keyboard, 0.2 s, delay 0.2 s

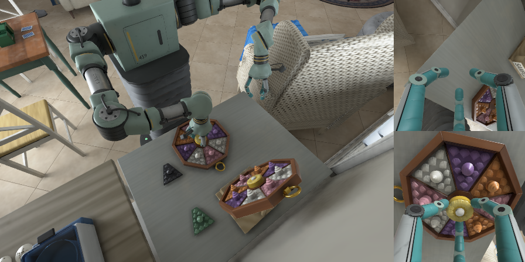R -5 704 394, -1 100 0, -21 0 98, 48, tips 0 -31 146, 29 16 146, -27 16 146. L 272 628 583, 12 93 -36, 29 -38 -88, 46, tips 0 31 146, 27 -16 147, -27 -16 147. Base. Camera 763, -3 85 52, 100 3 0

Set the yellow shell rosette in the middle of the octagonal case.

R> x15 L> x1
